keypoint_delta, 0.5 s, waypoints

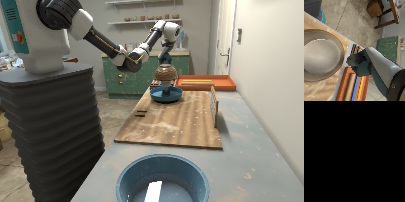R 96 233 1157, 41 91 11, -80 29 53, 0, tips 15 47 121, 23 58 125, 4 57 125, -12 53 121, -27 55 109. Base. Camera 412, -2 36 93, 100 5 0

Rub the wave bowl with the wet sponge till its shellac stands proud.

R486500552543456411559467419t504518491i498483493m500492496r500501500l499501500 B500500500
